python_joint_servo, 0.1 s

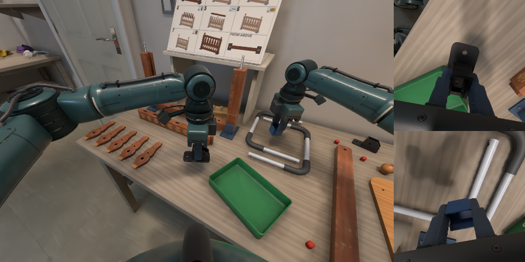R joints 85 44 -79 75 84 -96 120, 555 -296 99, 0 -1 -100, -100 -1 0, 31. L joints 89 14 -83 95 91 -96 -13, 422 -5 121, -2 -1 -100, 100 -6 -2, 25. Torso joints 262. Base. Head 0 40. Camera 114 0 459, 77 0 -64, 0 -100 0
right.servo_j([1.479, 0.763, -1.387, 1.306, 1.469, -1.669, 2.096])
right.gripper.move(0.031)
left.servo_j([1.559, 0.251, -1.456, 1.651, 1.585, -1.680, -0.226])
left.gripper.move(0.025)
torso.move(0.262)
base.move(0.000, 0.000, 0.000)
head.move(0.000, 0.699)

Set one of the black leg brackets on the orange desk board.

right.gripper.move(0.000)
left.servo_j([1.567, 0.233, -1.449, 1.641, 1.592, -1.689, -0.160])
left.gripper.move(0.000)
